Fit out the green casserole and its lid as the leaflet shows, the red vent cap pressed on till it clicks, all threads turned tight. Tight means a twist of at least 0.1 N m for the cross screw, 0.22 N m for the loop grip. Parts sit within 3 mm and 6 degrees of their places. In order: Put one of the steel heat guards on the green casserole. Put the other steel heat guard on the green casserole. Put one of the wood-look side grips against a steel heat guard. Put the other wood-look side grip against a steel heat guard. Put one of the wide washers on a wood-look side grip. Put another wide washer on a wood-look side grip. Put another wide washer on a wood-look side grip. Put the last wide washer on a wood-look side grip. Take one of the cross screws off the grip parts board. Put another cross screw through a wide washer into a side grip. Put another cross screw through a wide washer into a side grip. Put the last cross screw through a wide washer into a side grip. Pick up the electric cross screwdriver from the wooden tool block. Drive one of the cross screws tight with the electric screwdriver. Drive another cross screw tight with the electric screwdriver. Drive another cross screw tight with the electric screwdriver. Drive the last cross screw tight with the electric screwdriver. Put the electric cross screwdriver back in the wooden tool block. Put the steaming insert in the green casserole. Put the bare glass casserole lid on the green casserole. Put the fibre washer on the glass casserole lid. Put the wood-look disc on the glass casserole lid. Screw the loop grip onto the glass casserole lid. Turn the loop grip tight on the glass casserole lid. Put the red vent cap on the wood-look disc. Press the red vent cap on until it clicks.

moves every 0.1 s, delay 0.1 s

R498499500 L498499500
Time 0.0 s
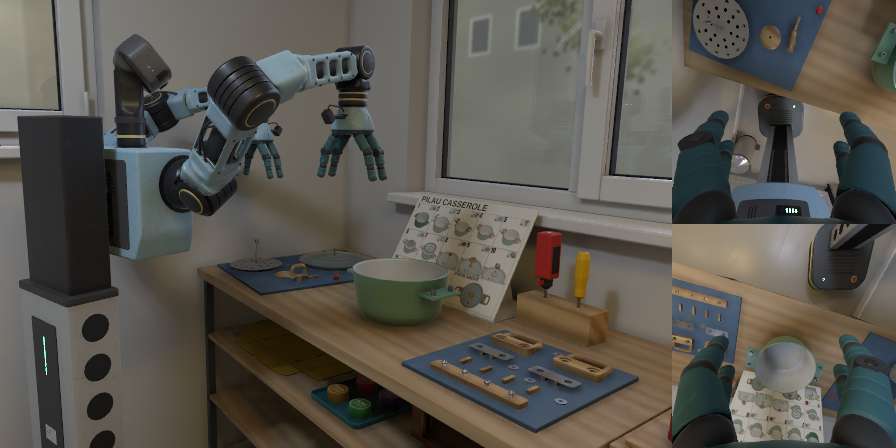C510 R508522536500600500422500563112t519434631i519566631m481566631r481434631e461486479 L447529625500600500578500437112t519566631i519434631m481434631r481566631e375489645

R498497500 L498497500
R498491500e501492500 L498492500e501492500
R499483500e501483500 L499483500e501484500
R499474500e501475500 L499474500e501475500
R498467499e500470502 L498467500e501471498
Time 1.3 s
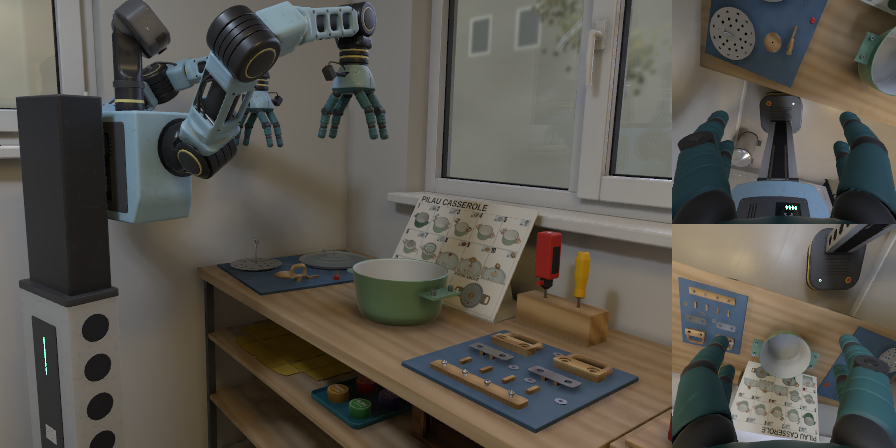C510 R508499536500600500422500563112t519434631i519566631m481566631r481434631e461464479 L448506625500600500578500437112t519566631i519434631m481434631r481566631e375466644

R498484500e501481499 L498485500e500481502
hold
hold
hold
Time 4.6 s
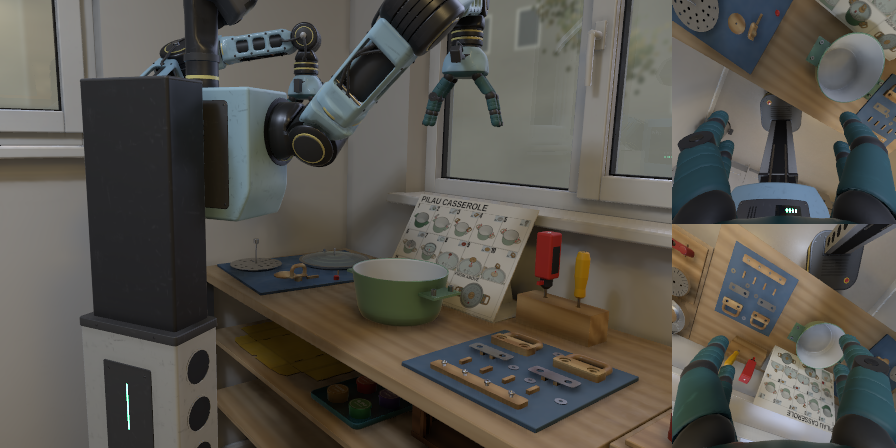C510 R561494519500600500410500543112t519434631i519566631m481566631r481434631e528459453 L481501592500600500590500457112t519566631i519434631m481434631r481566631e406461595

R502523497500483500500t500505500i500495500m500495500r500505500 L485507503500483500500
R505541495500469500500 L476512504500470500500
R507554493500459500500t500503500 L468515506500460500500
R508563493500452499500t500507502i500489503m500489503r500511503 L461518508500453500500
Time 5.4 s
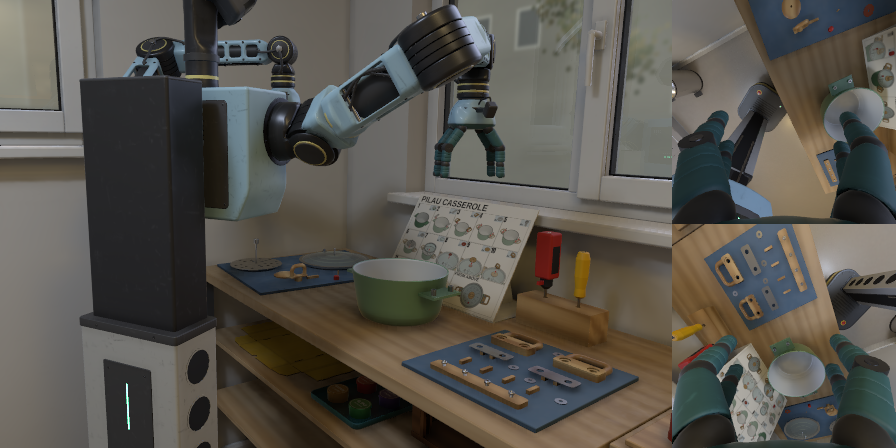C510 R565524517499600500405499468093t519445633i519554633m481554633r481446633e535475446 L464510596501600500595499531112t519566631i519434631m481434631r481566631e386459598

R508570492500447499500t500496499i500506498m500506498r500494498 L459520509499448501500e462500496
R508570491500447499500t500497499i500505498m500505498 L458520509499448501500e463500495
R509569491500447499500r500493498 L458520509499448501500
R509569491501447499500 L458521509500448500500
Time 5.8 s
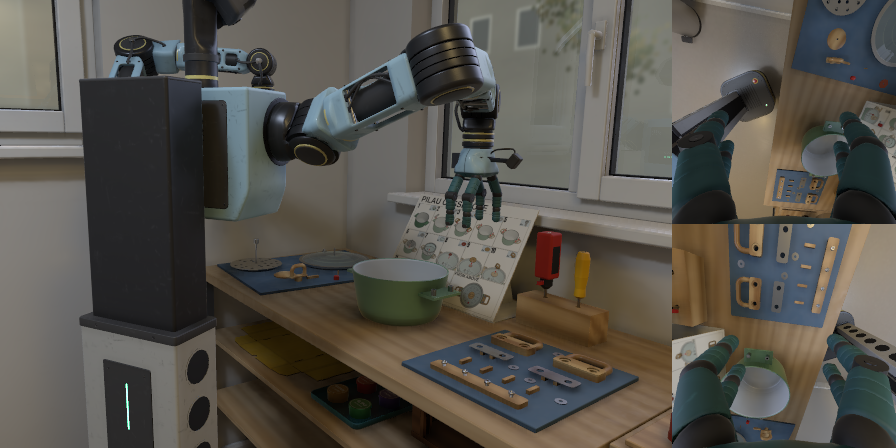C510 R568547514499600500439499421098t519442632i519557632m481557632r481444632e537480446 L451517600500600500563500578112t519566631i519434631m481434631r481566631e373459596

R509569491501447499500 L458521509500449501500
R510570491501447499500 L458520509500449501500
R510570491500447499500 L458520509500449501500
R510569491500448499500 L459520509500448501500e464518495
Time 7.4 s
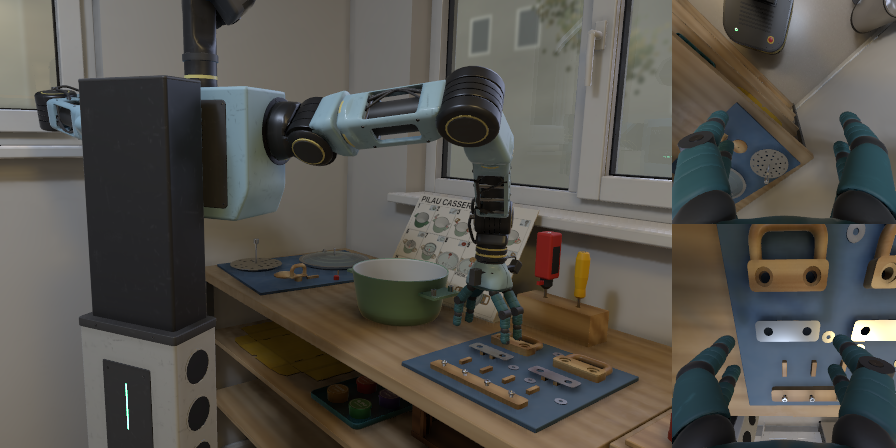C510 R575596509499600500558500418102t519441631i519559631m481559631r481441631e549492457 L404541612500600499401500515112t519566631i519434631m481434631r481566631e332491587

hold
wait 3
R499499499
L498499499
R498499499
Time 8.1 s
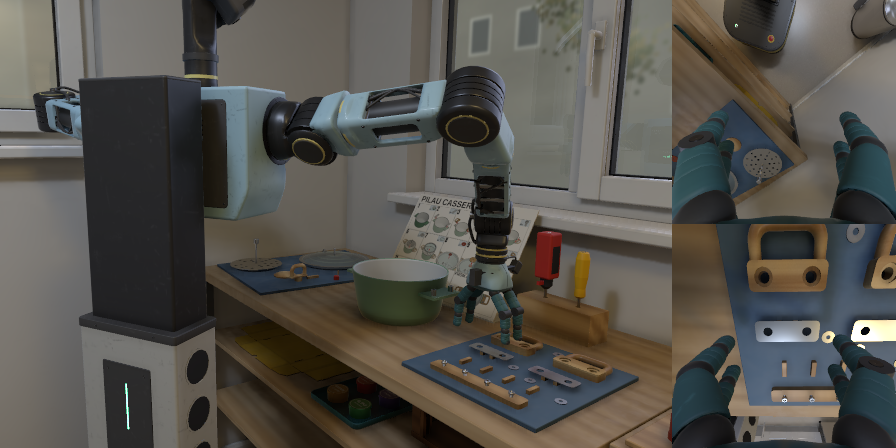C510 R576596509499600500558500418102t519441631i519559631m481559631r481441631e549492456 L404541612500600499401500514112t519566631i519434631m481434631r481566631e332491587

hold
hold
L499500499
hold
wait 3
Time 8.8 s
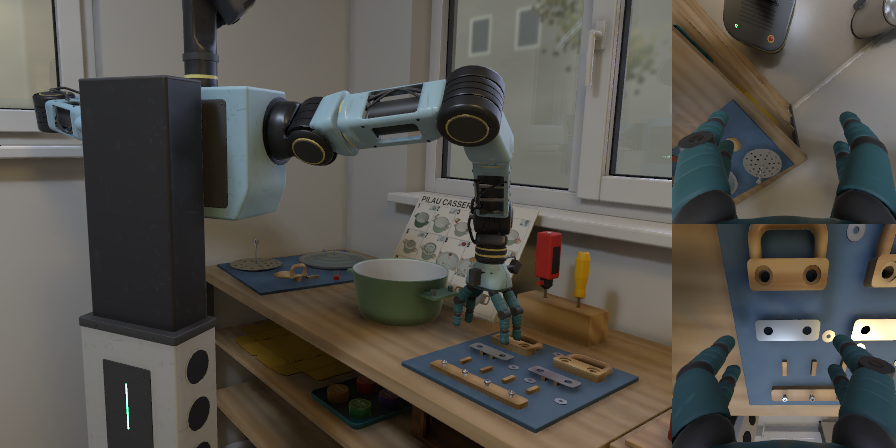C510 R575596509499600500558500418102t519441631i519559631m481559631r481441631e549492456 L404541612500600499401500514112t519566631i519434631m481434631r481566631e332491586

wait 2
R499509497
R499518495
R499526495
R499528496
R499524498
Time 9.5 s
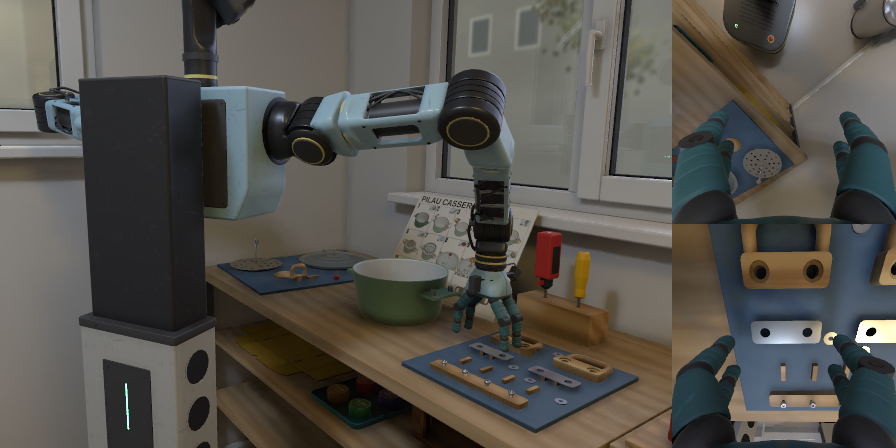C510 R575601508499600500558500418102t519441631i519559631m481559631r481441631e551494459 L404541612500600499401500514112t519566631i519434631m481434631r481566631e332491586

R499518498
R499510499
hold
hold
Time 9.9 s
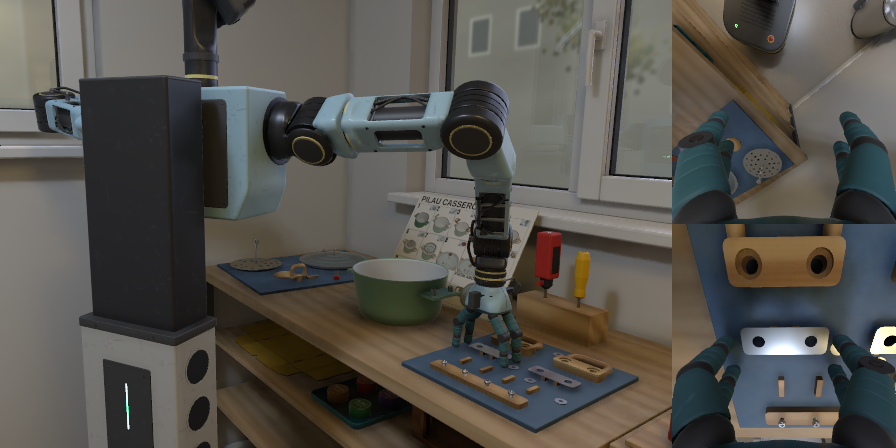C510 R575607507499600500558500418102t519441631i519559631m481559631r481441631e552497460 L404541612500600499401500514112t519566631i519434631m481434631r481566631e332491586

R499500500
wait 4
R499500499
R499501499
R499502499
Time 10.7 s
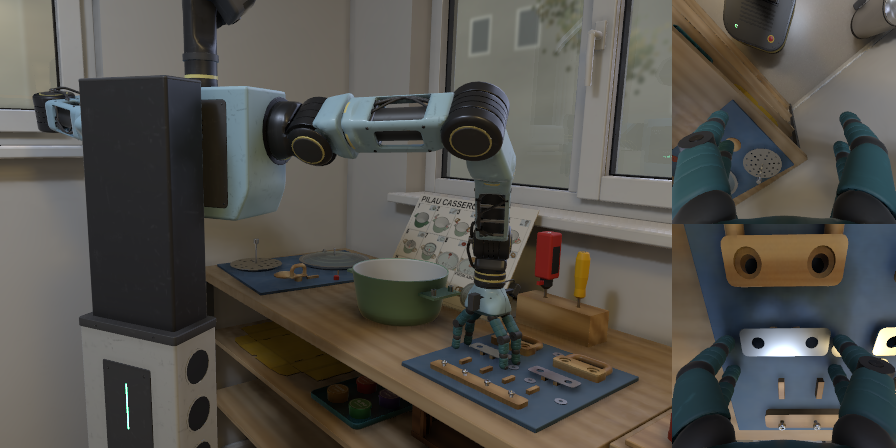C510 R575608507499600500558500418102t519441631i519559631m481559631r481441631e552497460 L404541612500600499401500514112t519566631i519434631m481434631r481566631e332491586

R499502499
R499502499
hold
Ri500499500
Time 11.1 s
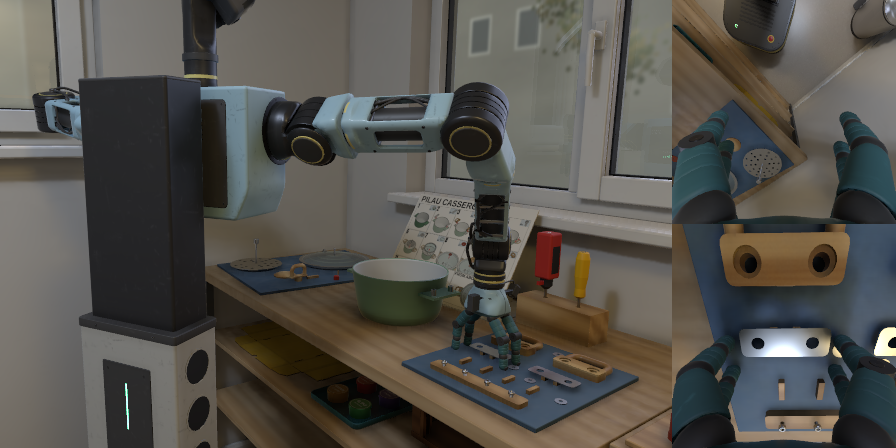C510 R575608508500600500558500418103t519441631i519560631m481559631r481441631e552497461 L403541612500600499401500514112t519566631i519434631m481434631r481566631e332491586

R500501499
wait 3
R500502499
Rt500511500i500494501m500490500r500510500
hold
Rm500495500
Ri500494501m500496500
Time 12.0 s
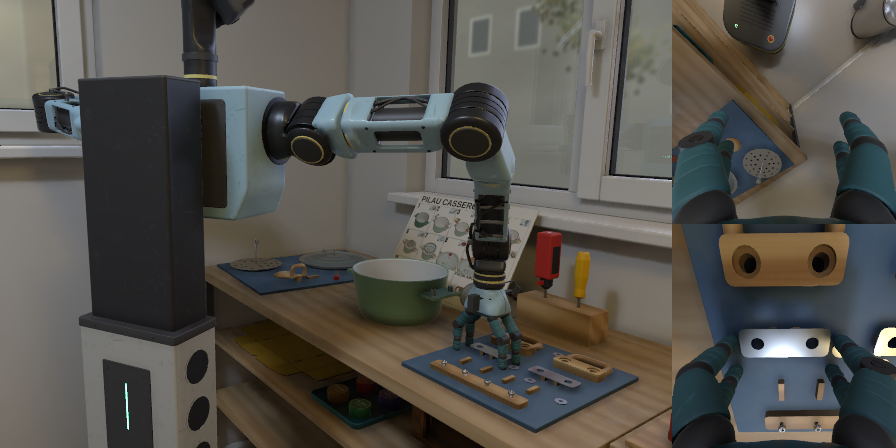C510 R575608508500600500558500418094t519449631i519558631m481552631r481448631e552497461 L403541612500600499401500514112t519566631i519434631m481434631r481566631e332491586

R499502499i500494500m500497500
Rt500501500i500498501m500499500r500501500
Rt500505501i500492502m500494501r500507501
Rt500509501i500486503m500489501r500513501
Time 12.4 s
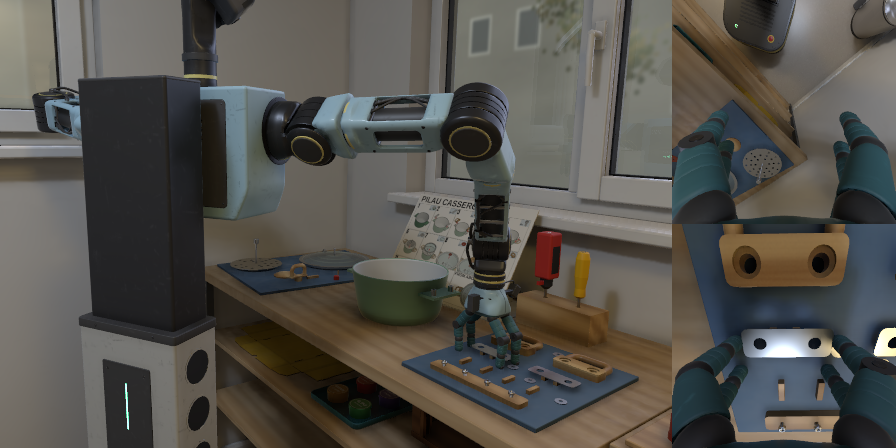C510 R575608508500600500558500418091t519450631i519557630m481551631r481450631e552497461 L403541612500600499401500514112t519566631i519434631m481434631r481566631e332491586

Rt500511500i500482502m500485500r500516500
Rm500488500r500513500
Rt500511500i500481502m500491500
Rt500507500i500487501m500500501r500500501
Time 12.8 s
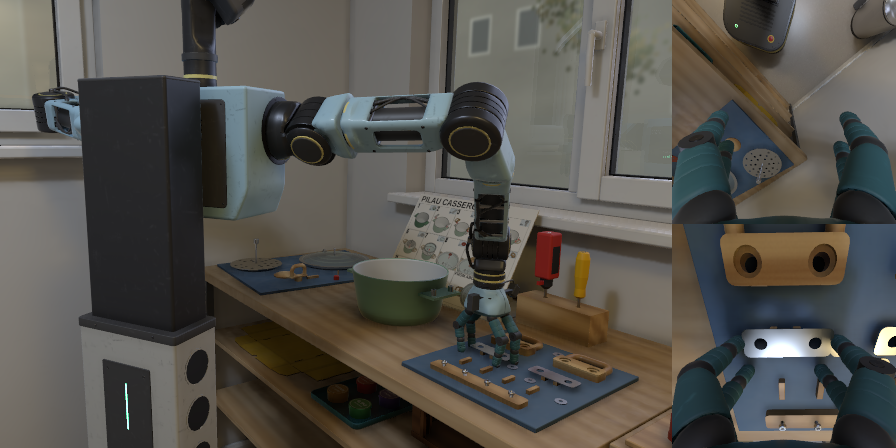C510 R575608508500600500558500418087t519453631i519556631m481541631r481460631e552497461 L403541612500600499401500514112t519566631i519434631m481434631r481566631e332491586

Rt500505500i500490501m500505500r500495500
Rt500504500i500492501m500507500r500493500
Rt500503500i500493501m500508499r500492499
Ri500495501m500508500r500493500
R500501499t500502501i500496501
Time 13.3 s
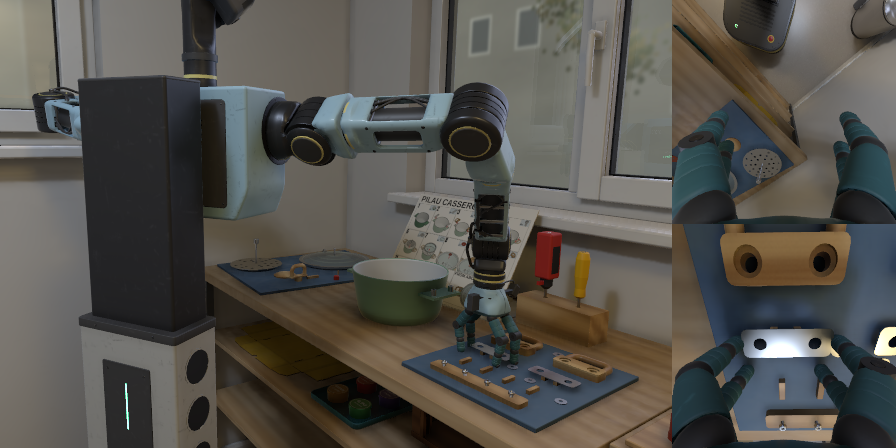C510 R575608508500600500558500418088t519452631i519556631m481546631r481455631e552497461 L403541612500600499401500514112t519566631i519434631m481434631r481566631e332491586

R500496499m500502500
R500489499501499500500t500502500i500496501m500501500
R500480500501493500500t500504500i500493501m500497500r500503500
R498474502500486500500t500508500i500487502m500491500r500510500
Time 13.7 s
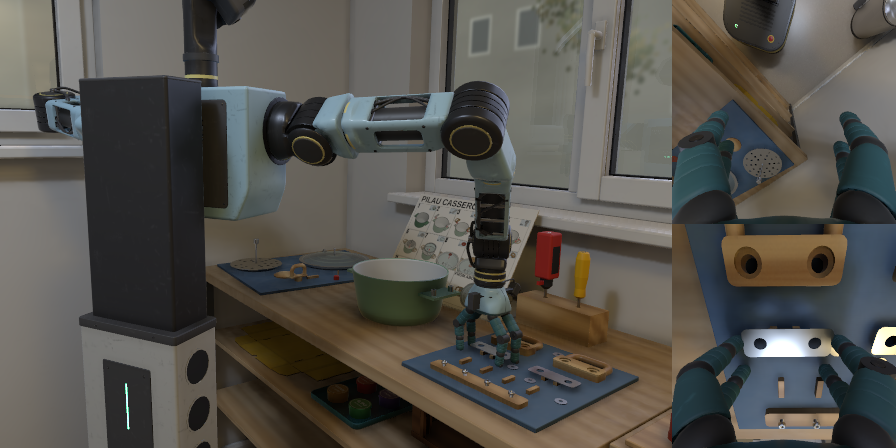C510 R575605508500600500559500419089t519451631i519556631m481548631r481453631e551496459 L404541612500600499401500514112t519566631i519434631m481434631r481566631e332491586

R496469507500478500500t500511500i500482502m500486500r500514500
R495467513500472500500t500509500i500485502m500491500r500509500
R493467521500468500500t500506500i500489501m500498500r500501500
R492468526500466500500t500505500i500492501m500505500r500495500
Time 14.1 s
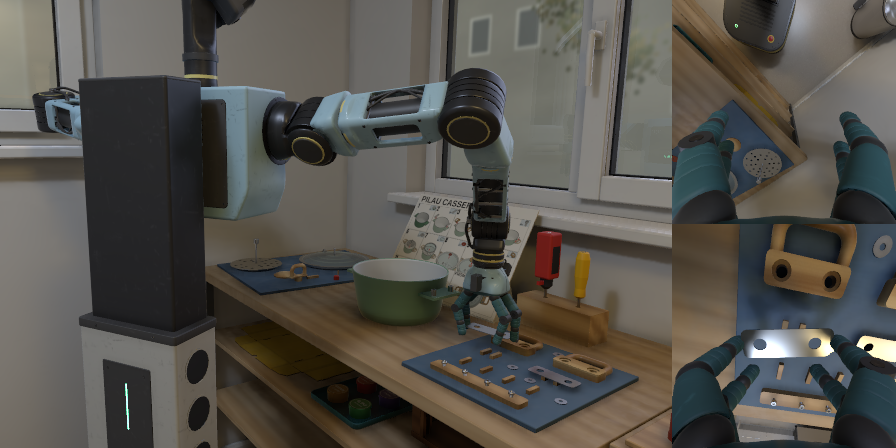C510 R574595511500600500579500439087t519452631i519555631m481537631r481464632e549492457 L404541612500600499401500514112t519566631i519434631m481434631r481566631e332491586

R490470529500465500500t500504501i500493501m500507500r500493500
R490471531500464500500t500503501i500495501m500507500r500493500
R489471532500464501500i500495501m500506500
R489472532500465501500t500502500i500496501r500496500
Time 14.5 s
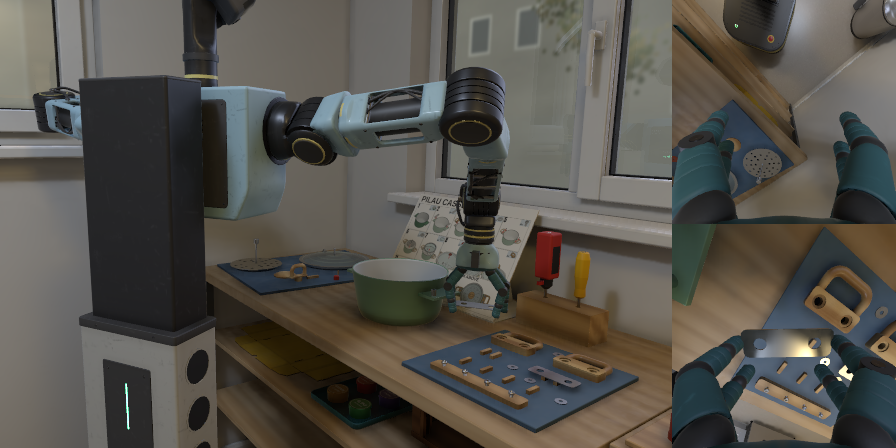C510 R571586521500600500597500474088t519451631i519556631m481545632r481457632e550492458 L404541612500600499401500514112t519566631i519434631m481434631r481566631e332491586

R489473532500465501500i500497501m500503500r500497500
R489474533500465500500t500503500i500495501m500501500r500499500
R488477535500465500500t500505500i500492501m500497500r500503500
R488481536500465500500t500506500i500490501m500495500r500505500
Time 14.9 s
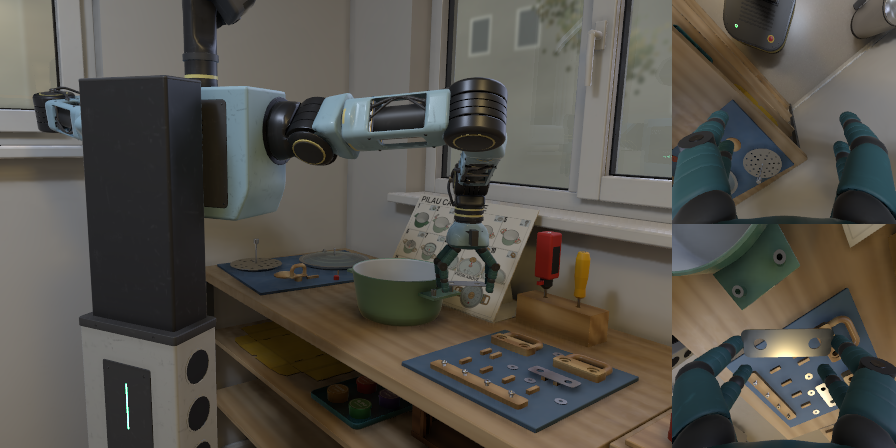C510 R568578532500600499599501513088t519452631i519556631m481547632r481455632e552496462 L404541612500600499401500514112t519566631i519434631m481434631r481566631e332491586

R489491533500467500500
R491502528501469500500t500504500i500493501m500499500r500501500
R493511518501475500500i500494501m500502500r500498500
R496514509501481500500t500503501i500495501m500503500r500496500
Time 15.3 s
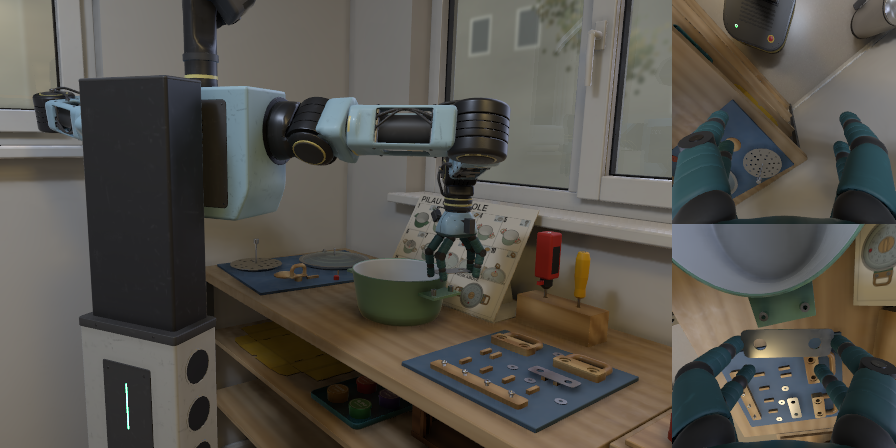C510 R565577542500600499588501547088t519452631i519556631m481543632r481458632e556502468 L404541612500600499401500514112t519566631i519434631m481434631r481566631e332491586

R498511502500488500500t500502501i500496501m500504500
Rr500497500
R499502499t500502500i500497501m500503500r500497500
Rt500505500i500493501m500499500r500501500
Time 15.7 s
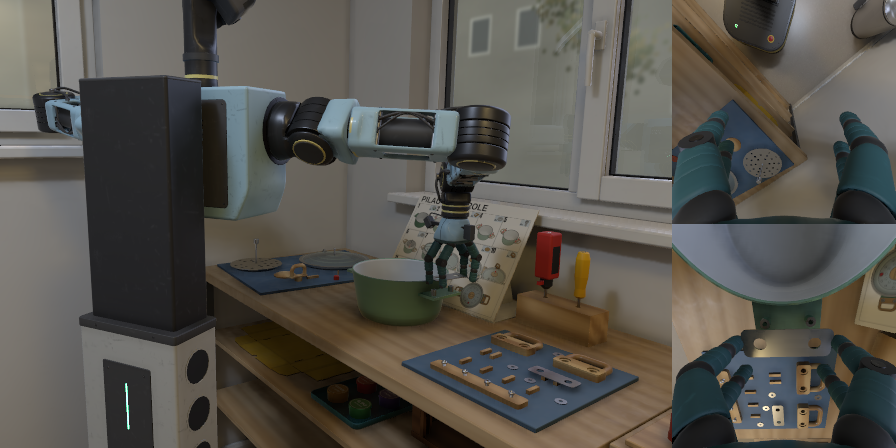C510 R565580542500600499583501556089t519451631i519556631m481547632r481455632e556503470 L404541612500600499401500514112t519566631i519434631m481434631r481566631e332491586

Rt500508500i500487502m500492500r500508500
Rt500510500i500484502m500488500r500512500
Rt500508500i500487502m500493500r500507500
Rt500505500i500490501m500499500r500500499
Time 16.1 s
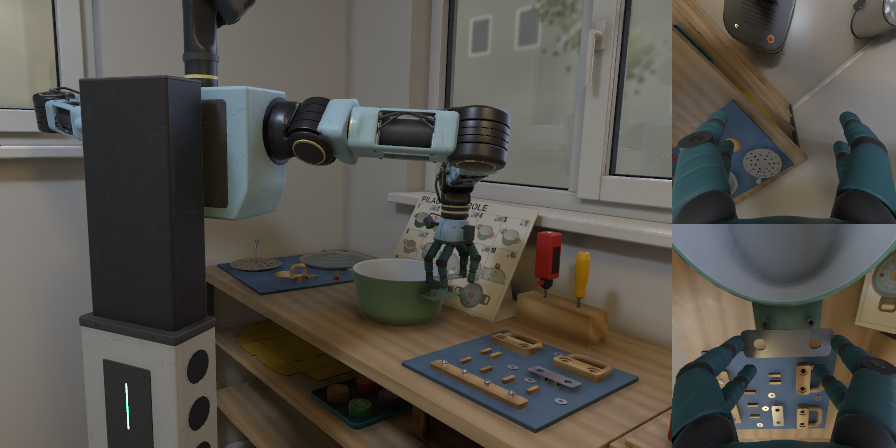C510 R565580542500600499583501556087t519453631i519556631m481538632r481463632e556504470 L404541612500600499401500514112t519566631i519434631m481434631r481566631e332491586

Rt500503500i500492501m500505500r500495500
Ri500494501m500507500r500493500
Rt500503501i500495501m500507500r500494500
R499501501t500502501i500496501r500495500
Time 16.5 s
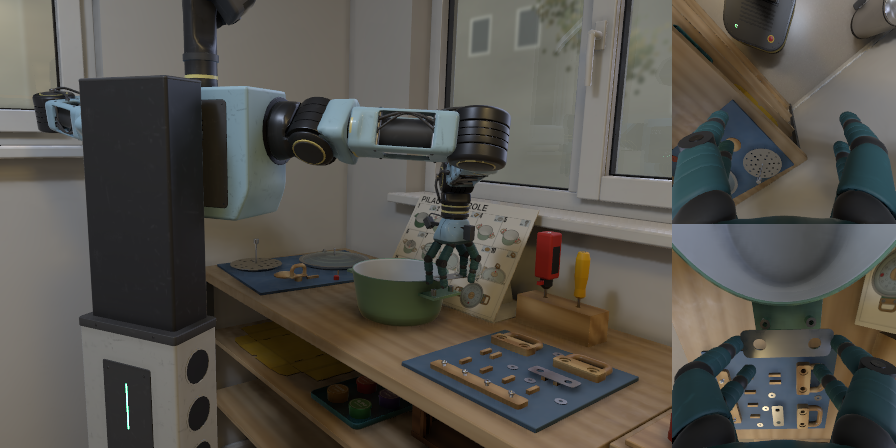C510 R565580542500600499583501556088t519452631i519556631m481544632r481457632e556504470 L404541612500600499401500514112t519566631i519434631m481434631r481566631e332491586

R497505503501499500500m500504500
R496510506501498500500i500497501r500497500
R495513507500498500500t500505500i500493501m500498500r500502500
R495513507500498500500t500509500i500487502m500492500r500508500
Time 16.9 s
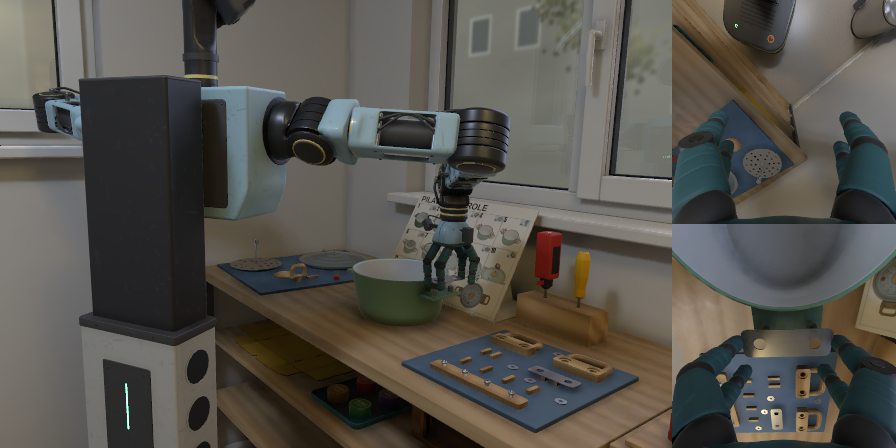C510 R564582544499600500582501557089t519452631i519556631m481547632r481454632e556505471 L404541612500600499401500514112t519566631i519434631m481434631r481566631e332491586

R496511505500498500500t500511500i500483502m500488500r500512500
R497507502t500508500i500485502m500492500r500508500
Rt500505500i500489501m500499500r500501500
Rt500504500i500491501m500505500r500495500
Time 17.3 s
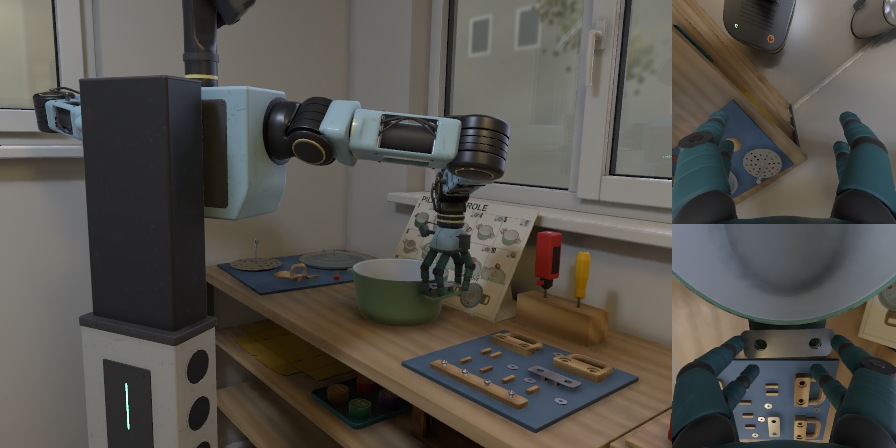C510 R563585545499600499581501558087t519453631i519556631m481538632r481464632e557507473 L404541612500600499401500514112t519566631i519434631m481434631r481566631e332491586

Rt500503500i500493501m500507500r500493500
Rt500503501i500495501m500507500r500493500
Rt500502501i500496501r500495500
Ri500497501m500504500r500496500
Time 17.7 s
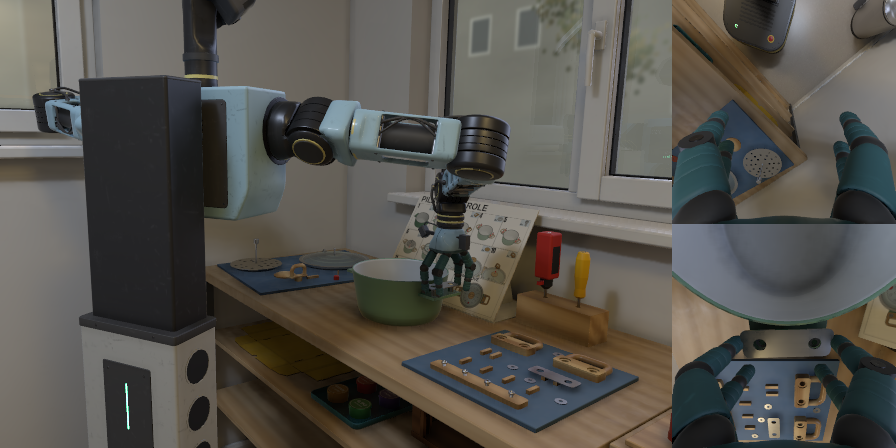C510 R563585545499600500581501558088t519451631i519556631m481545632r481457632e557507473 L404541612500600499401500514112t519566631i519434631m481434631r481566631e332491586

R500501500t500502500m500503499
R501502500t500505500i500492501m500498500r500502500
R501503499t500509500i500486502m500491500r500509500
Rt500510500i500483502m500488500r500511500
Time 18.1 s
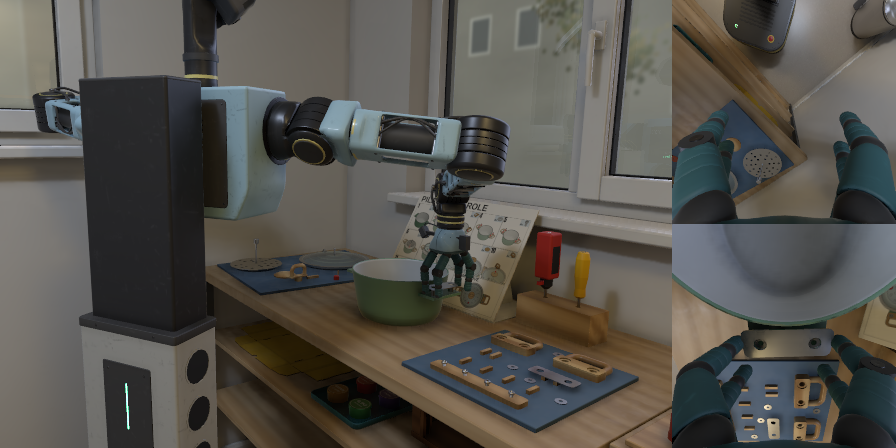C510 R563586545499600500581501558087t519452631i519556631m481544632r481457632e557508473 L404541612500600499401500514112t519566631i519434631m481434631r481566631e332491586

R500501498t500508500i500487502m500494500r500506500
Rt500505500i500490501m500501500r500499500
R499501499t500503500i500492501m500506500r500495500
R498501501i500494501m500507500r500493500
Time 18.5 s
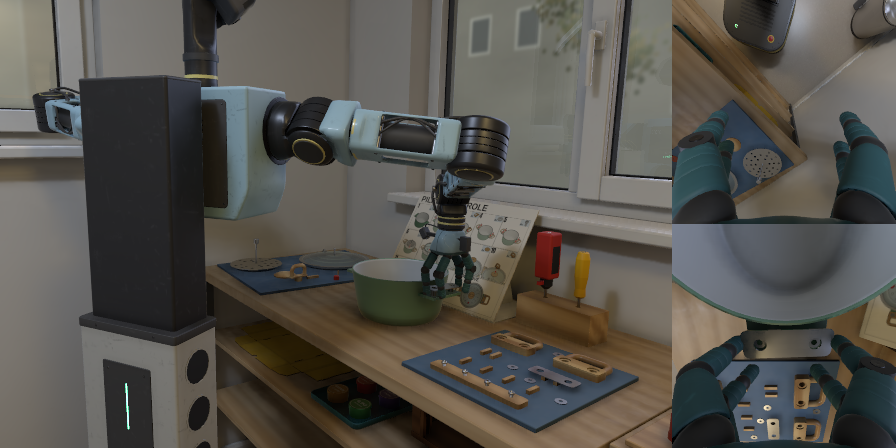C510 R564586545499600500581501558087t519452631i519556631m481540632r481461632e557507473 L404541612500600499401500514112t519566631i519434631m481434631r481566631e332491586

Rt500502501i500495501m500506500r500494500
Ri500496501m500505500r500495500
hold
R500500499t500503500
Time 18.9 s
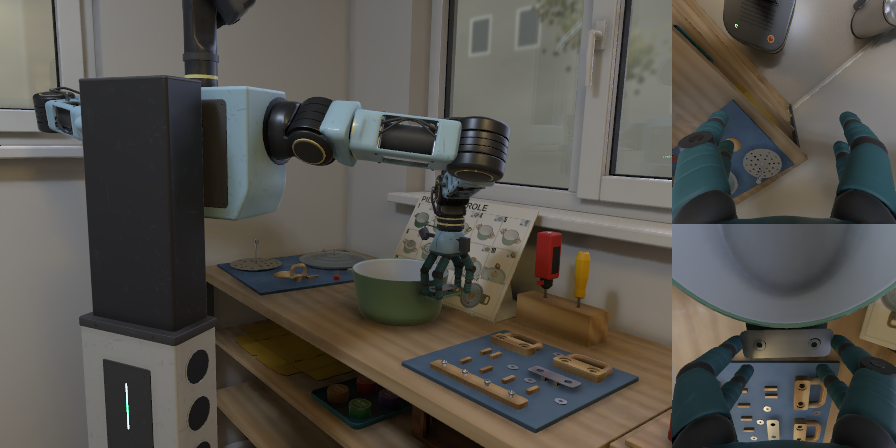C510 R563587546499600499581501558089t519451631i519556631m481546632r481456632e557508473 L404541612500600499401500514112t519566631i519434631m481434631r481566631e332491586

R500502498t500506500i500491501m500496500r500504500
R500504499t500510500i500485502m500490500r500510500
R500506499t500511500i500483502m500488500r500511500
R499507499t500508500i500487502m500494500r500506500
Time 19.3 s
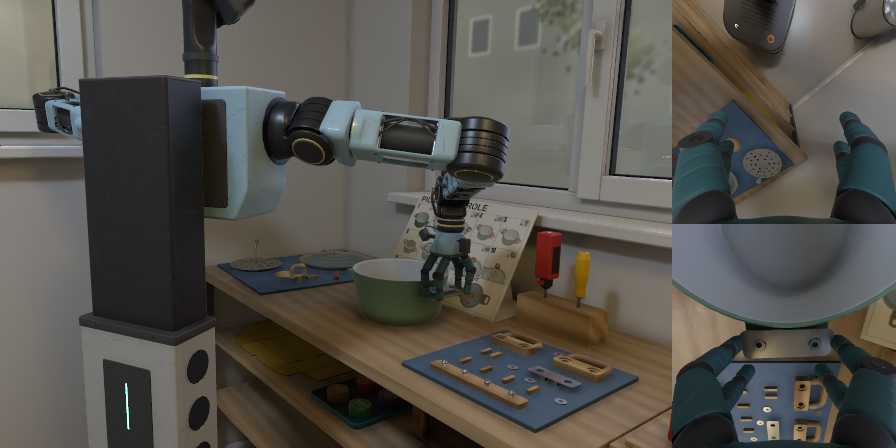C510 R563588545499600499581501558086t519453631i519555631m481539632r481462632e557508473 L403541612500600499401500514112t519566631i519434631m481434631r481566631e332491586

R499506499t500506500i500490501m500501500r500498500
Rt500504500i500493501m500506500r500494500
Rt500502501i500495501m500508500r500493500
Rt500501501i500496501m500507500r500494500
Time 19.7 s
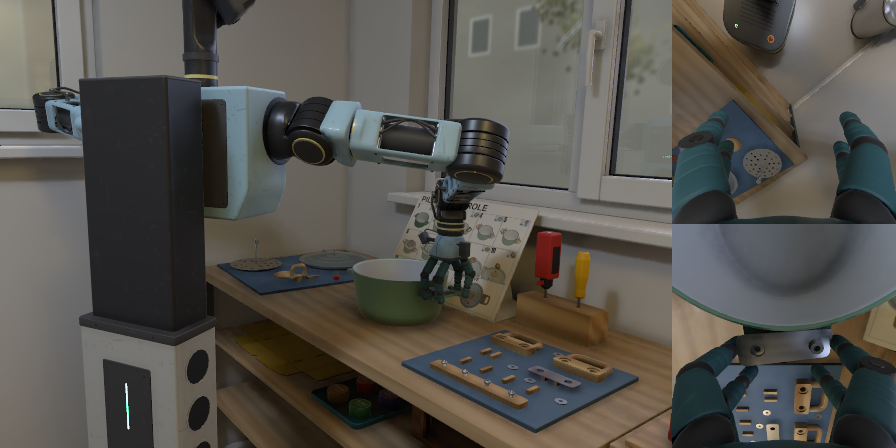C510 R563589545499600500581501558086t519453631i519555631m481541632r481460632e557509474 L404541612500600499401500514112t519566631i519434631m481434631r481566631e332491586

Ri500497500m500505499r500495499
Rt500501500m500504499r500496499
Rt500502500m500502500
Ri500495501m500500501r500499500
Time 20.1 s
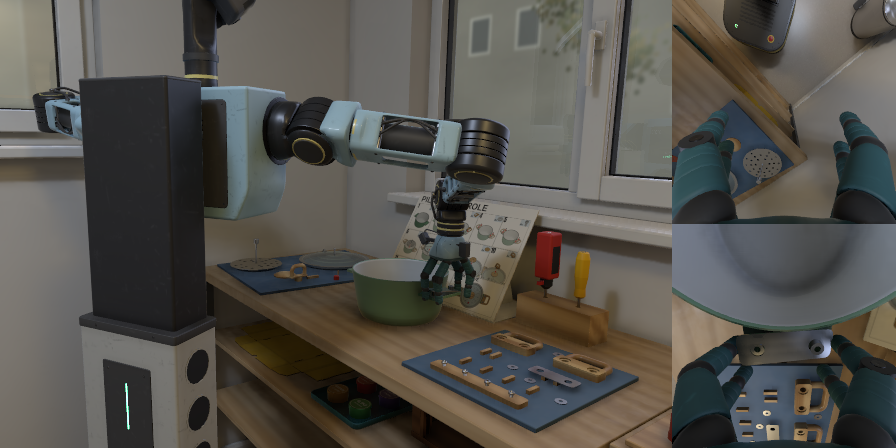C510 R563589545499600500581501558087t519453631i519555631m481547632r481455631e557509474 L404541612500600499401500514112t519566631i519434631m481434631r481566631e332491586

Rt500501500i500497501m500499500r500501500
Rt500500501i500499500m500499500
Rt500498500i500502500m500502499r500499500
Rt500496500i500504500m500505500r500496500
Rt500490500i500509500m500512500r500487500
Rm500511500r500487500
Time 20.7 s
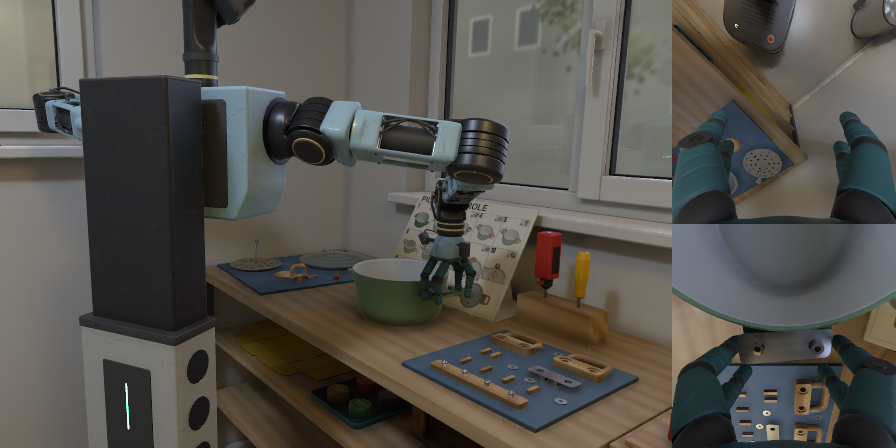C510 R563590545499600500581501558092t519450632i519558630m481548632r481453631e557509474 L404541612500600499401500514112t519566631i519434631m481434631r481566631e332491586

R500500500i500503501
Rt500497499i500496500
Rm500502499
Ri500496500
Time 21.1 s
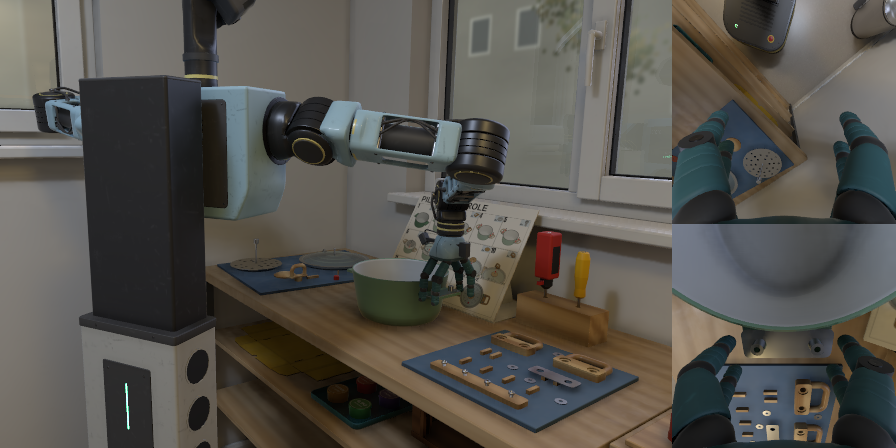C510 R563590545499600500581501558104t519441631i519562631m481558632r481442631e557509474 L404541612500600499401500514112t519566631i519434631m481434631r481566631e332491586

hold
Rm500501500
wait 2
R501498500499500502500
R502497501497500504500
R502496501496500505500
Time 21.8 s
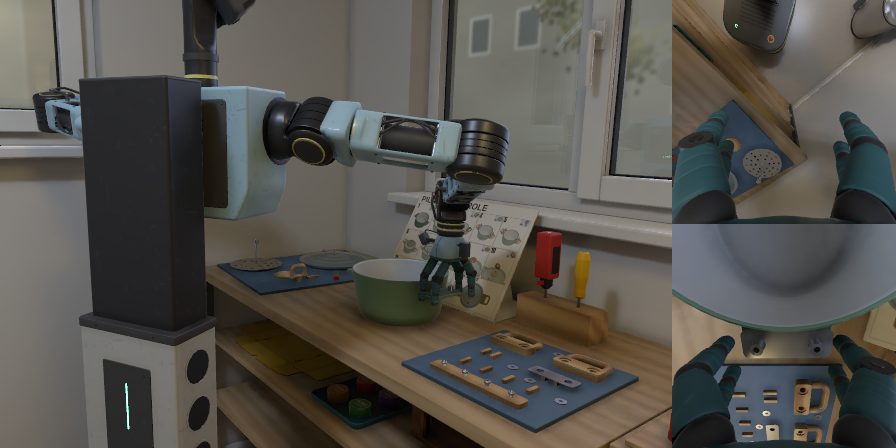C510 R564589546498600499581502558102t519441631i519559631m481559631r481442631e557509474 L404541612500600499401500514112t519566631i519434631m481434631r481566631e332491586

R501495501496500505500
R500495500496500505500
R500495500497500504500
R500496500498500503500
